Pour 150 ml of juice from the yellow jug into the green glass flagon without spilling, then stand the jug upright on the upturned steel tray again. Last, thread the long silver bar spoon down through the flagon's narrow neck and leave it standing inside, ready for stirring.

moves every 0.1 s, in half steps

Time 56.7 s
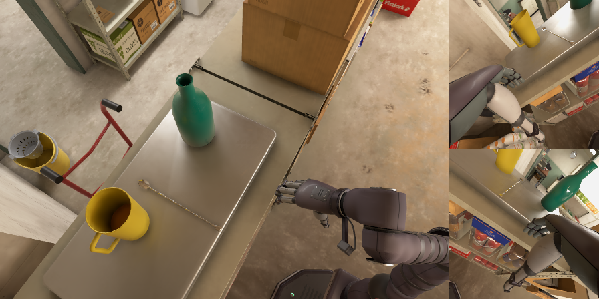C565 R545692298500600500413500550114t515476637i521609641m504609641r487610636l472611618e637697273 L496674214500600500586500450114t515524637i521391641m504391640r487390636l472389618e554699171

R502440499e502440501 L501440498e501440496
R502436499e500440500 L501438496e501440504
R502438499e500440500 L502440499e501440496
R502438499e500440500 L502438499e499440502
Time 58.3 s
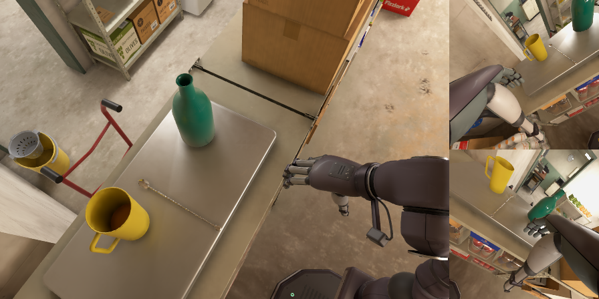C565 R545657298500600500413500550114t515476637i521609641m504609641r487610636l472611618e637661273 L496638214500600500587500450114t515524637i521391641m504391640r487390636l472389618e554662170

R503462497e510452495 L503464497e507450464
R501476496e507468496 L503476497e505466476
hold
hold
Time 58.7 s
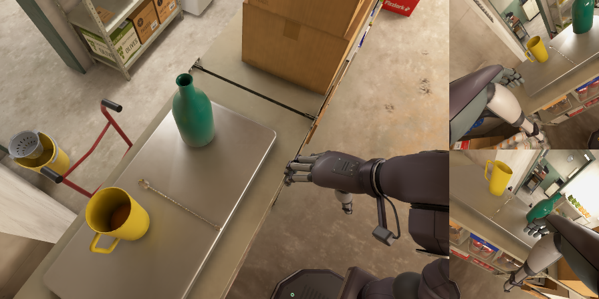C565 R545652298500600500413500550114t515476637i521609641m504609641r487610636l472611618e639655272 L496633214500600500587500450114t515524637i521391641m504391640r487390636l472389618e555655166

L502496499
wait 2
Rt500499500i500502500
Rt500493497i500508496m500504498r500502499
Rt500485491i500516489m500513492r500509495l500505497
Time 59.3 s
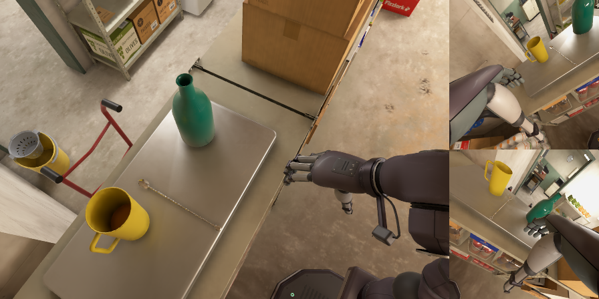C565 R545651298500600500413500550114t515473637i521612640m504610640r487611636l472611618e639655272 L496633214500600500587500450114t515524637i521391641m504391640r487390636l472389618e555655166

Rt500482488i500517487m500515490r500515490l499511493
Rt500484487i500515488m500514489r500516488l498514490
Rt500491491i500509493m500512490r500509492l498514488
Rr500509493
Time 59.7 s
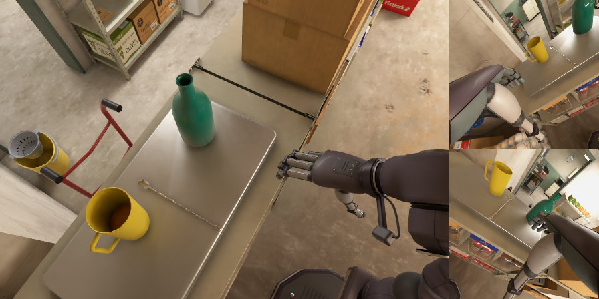C565 R545651298500600500413500550114t515454623i521631625m504627628r487627624l470624609e639655272 L496633214500600500587500450114t515524637i521391641m504391640r487390636l472389618e555655166

hold
Rl499504496
R501498502499502502500t500508508i500488510m500489510r500490509l501496503
R498500508499504504500i500498501m500499500r500494505l500501499
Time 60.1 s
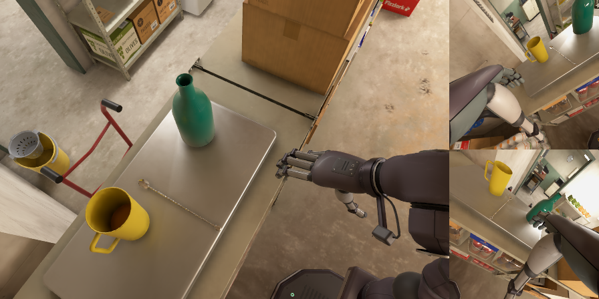C565 R545651298500600500413500550114t515454622i521631626m504631626r487631622l470626608e639655272 L496633214500600500587500450114t515524637i521391641m504391640r487390636l472389618e555655166

R490504518497510510500t500511508i500493502m500497500r500495504l500501499
R483508528494516513500t500503502i500495504m500495504r500496503l500500499
R475512542492522520500t500498498i500498503m500497504r500496503l500498501
R467516555488528526500t500499499i500498503m500497504
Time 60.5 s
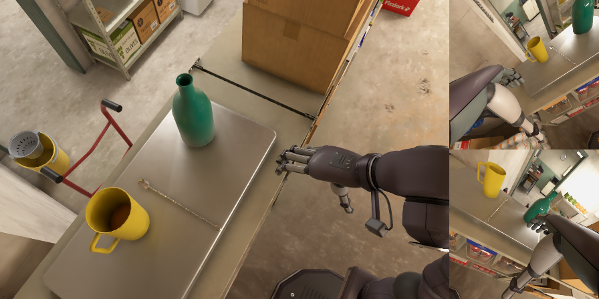C565 R542652302494600498417497556114t515461629i521624632m504625631r487623628l471620612e639655272 L496633214500600500587500450114t515524637i521391641m504391640r487390636l472389618e555655166

R460518563487532529500t500502501i500498501m500499500
R457520566486534531500t500515508i500489504m500494502
R455522568486536533500t500502502i500499501m500497502
R456522570488538534500t500506503i500497501m500498501
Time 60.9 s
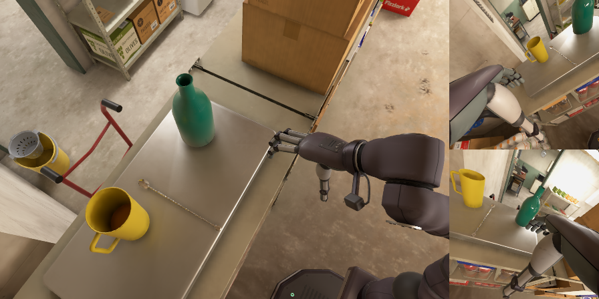C565 R536655310480598493427490568114t515469633i521617634m504621632r487623628l471619613e640655272 L496633214500600500587500450114t515524637i521391641m504391640r487390636l472389618e555655166

R456522570488538534500t500494497i500504499m500502500
R456522568488538534500m500501500
R455522568486536533500
R455524568486536533500
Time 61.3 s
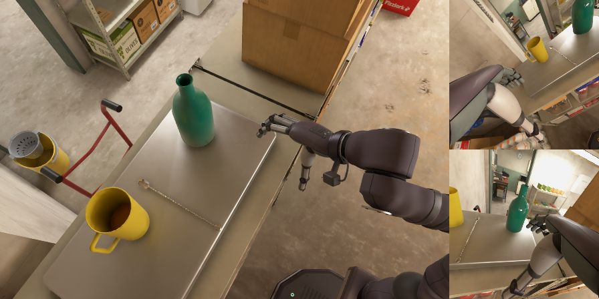C565 R527659322460591492447484583114t515464630i521621633m504622633r487623628l471619613e640655272 L496633214500600500587500450114t515524637i521391641m504391640r487390636l472389618e555655166

R453524567486536533500
R453524567486538533500
R453524565488538534500
R453526565488538534500
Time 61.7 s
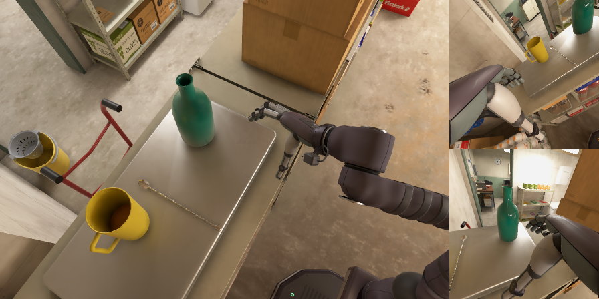C565 R518662333444583495467483593114t515463630i521621633m504622633r487623628l471619613e638655275 L496633214500600500587500450114t515524637i521391641m504391640r487390636l472389618e555655166

R453524565488538534500
R451524565485536535500
R451526565485536535500
R451526565485536535500
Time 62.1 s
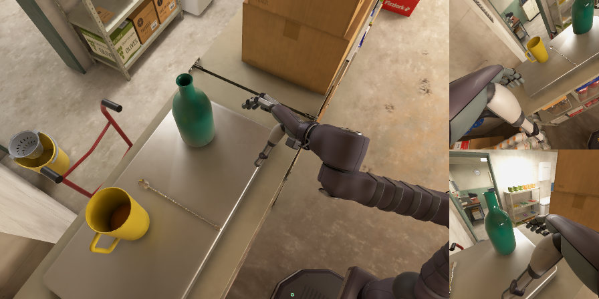C565 R511665342432573501486486598114t515463630i521621633m504622633r487623628l471619613e635657279 L496633214500600500587500450114t515524637i521391641m504391640r487390636l472389618e555655166

R452526563486538533500
R450524562486536533500
R453522559488534532500
R459520552489532528500
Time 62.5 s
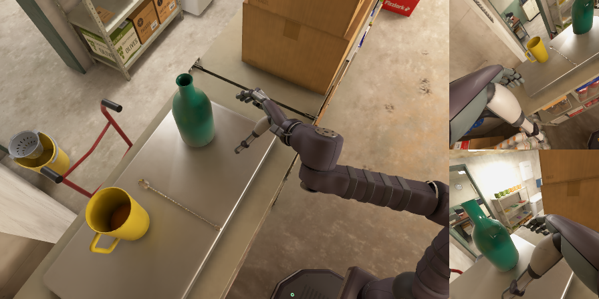C565 R502669354420559511509494599114t515463630i521621633m504622633r487623628l471619613e629659285 L496633214500600500587500450114t515524637i521391641m504391640r487390636l472389618e555655166

R466516542491526524500
R476510530492520519500
R484506518
hold
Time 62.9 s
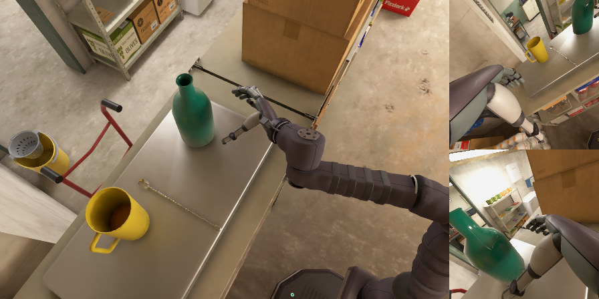C565 R497671360416552518521499598114t515463630i521621633m504622633r487623628l471619613e624661289 L496633214500600500587500450114t515524637i521391641m504391640r487390636l472389618e555655166

hold
R502498501499502502500
R502498499
hold
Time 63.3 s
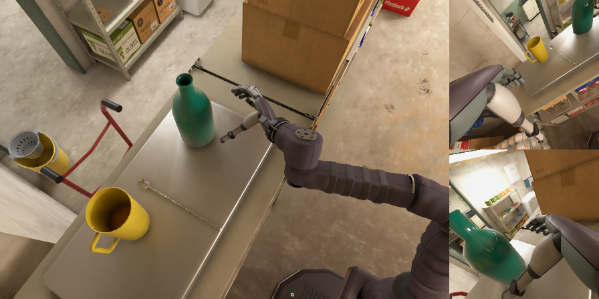C565 R496671361416550519522500597114t515463630i521621633m504622633r487623628l471619613e623661289 L496633214500600500587500450114t515524637i521391641m504391640r487390636l472389618e555655166

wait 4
R503496497
R504494495
hold
R503496497
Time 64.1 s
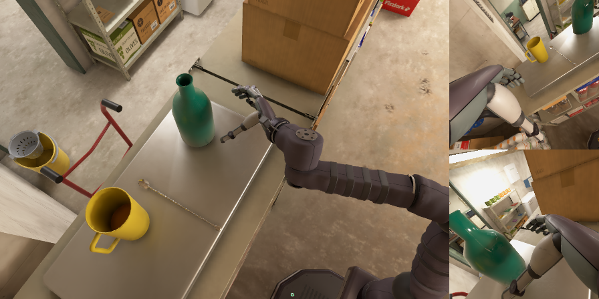C565 R496671361416550519523500597114t515463630i521621633m504622633r487623628l471619613e623661289 L496633214500600500587500450114t515524637i521391641m504391640r487390636l472389618e555655166

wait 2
R494500500
R483504501e484512518
R466508502
R448512505
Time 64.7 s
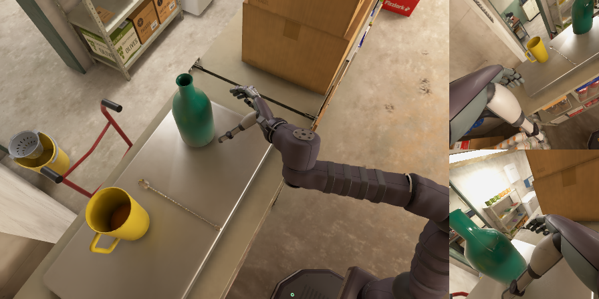C565 R495671361416550519523500597114t515463630i521621633m504622633r487623628l471619613e622662291 L496633214500600500587500450114t515524637i521391641m504391640r487390636l472389618e555655166

R433514507
R422514508t500502502i500495503m500495503r500495503l500499500
R422514508t500505503
R426514509t500504502i500501500m500501500r500496503
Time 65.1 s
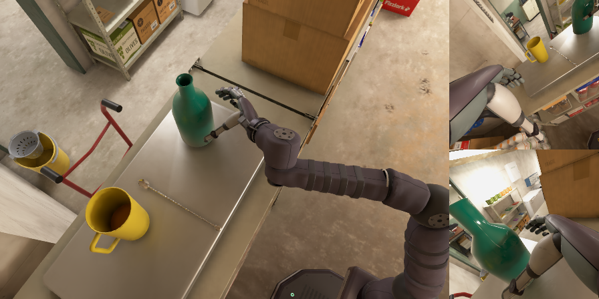C565 R483674363416550519523500597114t515466632i521617636m504618635r487619631l471615616e612667296 L496633214500600500587500450114t515524637i521391641m504391640r487390636l472389618e555655166

R434510510t500509504i500496501m500499500
R443508510t500501501i500499501m500498502
R453506509t500505502i500494502m500496501
R465504506t500497498i500501500m500499501
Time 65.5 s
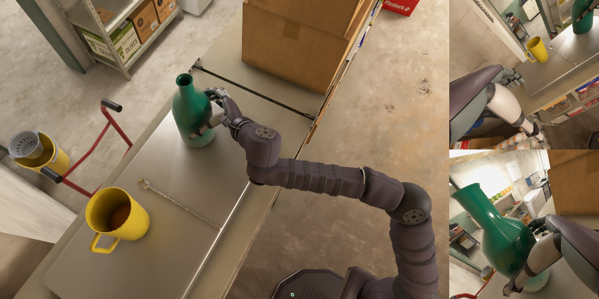C565 R475675365416550519523500597114t515471635i521616636m504617636r487617632l472614616e601672298 L496633214500600500587500450114t515524637i521391641m504391640r487390636l472389618e555655166

R478500504l500503498
hold
hold
Rt500503502i500495503m500494503r500494503l501492504
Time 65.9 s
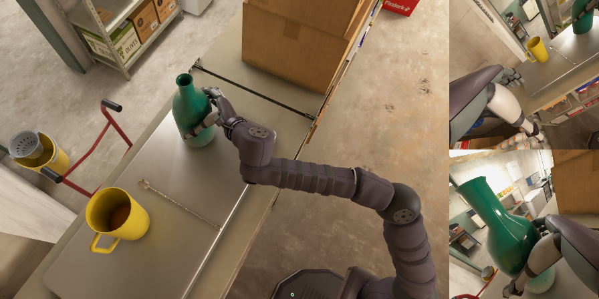C565 R471676365416550519523500597114t515469633i521616636m504617636r487617632l472615616e598674299 L496633214500600500587500450114t515524637i521391641m504391640r487390636l472389618e555655166

Rt500509505i500489504m500488504r500488504l501486505
Rt500509505i500488503m500488503r500488503l501487503
Rt500509504i500490501m500490501r500490501l500489499
Rt500498499i500486501m500499501r500487500l500491499
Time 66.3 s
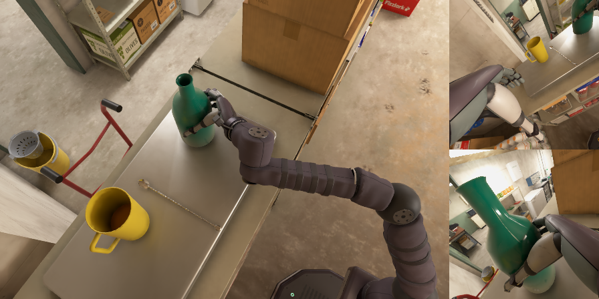C565 R471676365416550520523500597113t515477638i521604640m504606640r488604636l473597621e598674299 L496633214500600500587500450114t515524637i521391641m504391640r487390636l472389618e555655166

Rt501504501i500495501m500497500r500495500l500505500
R503498497t501521506i499489502m500493501r500497500
R503498497500500500500t501541507i499483501m500489500r500501500
Rt501543506i499478500m500488500r500496500
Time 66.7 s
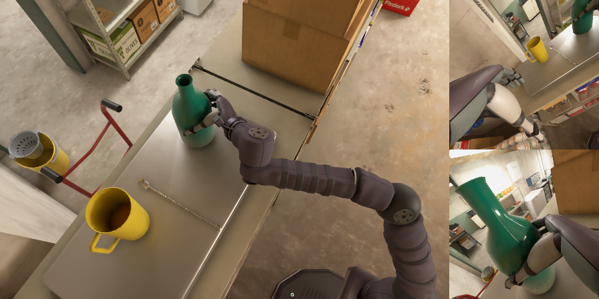C565 R471676365416550520523500597108t515480639i521601641m504604641r487599636l473602621e598674299 L496633214500600500587500450114t515524637i521391641m504391640r487390636l472389618e555655166

Rt501544505i499471499m500482499r500493501l500497500
Rm501481499l500495500
R502498499r501493501
hold
hold
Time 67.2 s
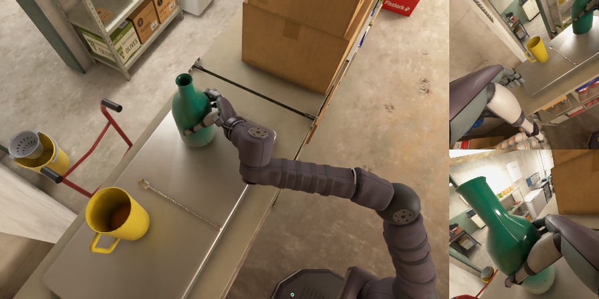C565 R471676365416550520523500597106t515482639i522601641m504604640r488599636l473597621e598674299 L496633214500600500587500450114t515524637i521391641m504391640r487390636l472389618e555655166

R506490495
R509480490
R520466481
R532454470
R551452449
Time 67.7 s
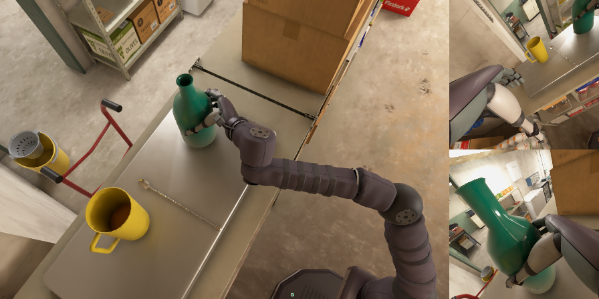C565 R472674364416551520523500597106t513482639i521601641m504604640r487599636l473597621e599673298 L496633214500600500587500450114t515524637i521391641m504391640r487390636l472389618e555655166

R569462431 L504498495
R583476418
R591486413
R594492409t504543506i498472499
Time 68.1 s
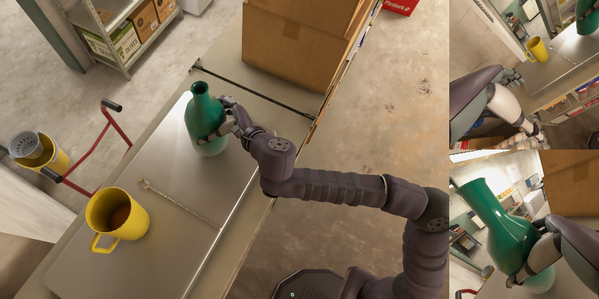C565 R481669355416550520523500597106t513482639i521601641m504604640r487599636l473597621e613665292 L496633214500600500587500450114t515524637i521391641m504391640r487390636l472389618e555655166

R592496409
R583502418
R570510433
R549522454
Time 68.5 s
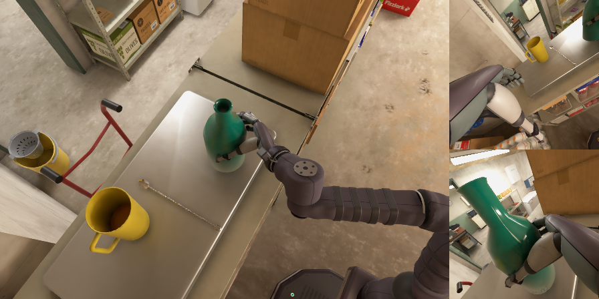C565 R494670342415550520523500597106t515482640i521601641m503604640r487600636l473597621e627658283 L496633214500600500587500450114t515524637i521391641m504391640r487390636l472389618e555655166

R528530475t502542505r501494500
R514530488
R506524495
hold
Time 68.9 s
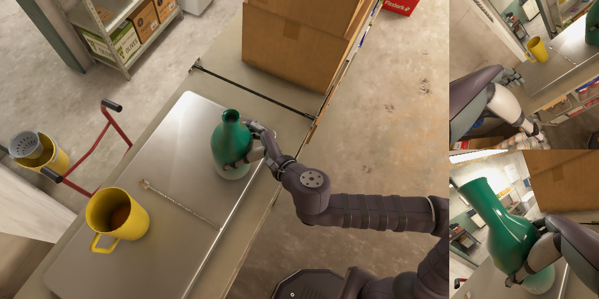C565 R499675338416550520523500597106t515482640i521601641m503604640r487600636l473597621e631657281 L496633214500600500587500450114t515524637i521391641m504391640r487390636l472389618e555655166

R503504497
hold
Rt501541505
hold
hold
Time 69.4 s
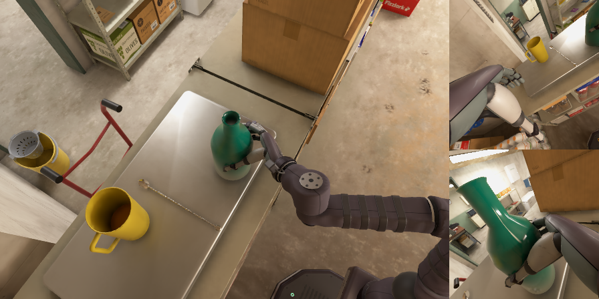C565 R499676338416550520523500597106t515482640i521601641m503604640r487599636l473597621e631657281 L496633214500600500587500450114t515524637i521391641m504391640r487390636l472389618e555655166

R502500499t500520505i499485501m501491501r500497500
Rt500501500i499500500m500500501r499500500
Rt500498499i500502500m500502500r500502500l500502500
Rt500497498i500503500m500503500r500504500l500505500
Rt500491496i500515495m500512495r501517496l499514497
Rt502484491i500516494m500513494r501516495l499516494
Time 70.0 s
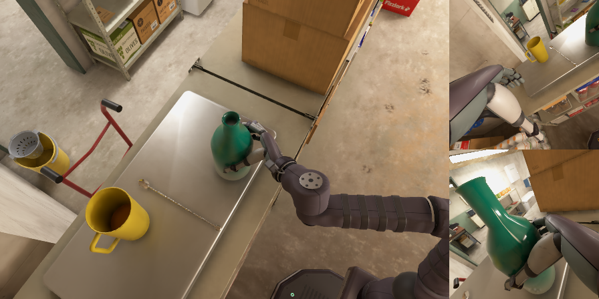C565 R499676338416550520523500597114t515478638i521606640m503608641r487604636l473602621e631657281 L496633214500600500587500450114t515524637i521391641m504391640r487390636l472389618e555655166

Rt500489495i500510496m501508496r500512496l499513493
Rt500497499i500502499r500504498l499505497
R505496497t499498499i500503498m500503498r500505497l499505497
R514488496t500498498l499505497
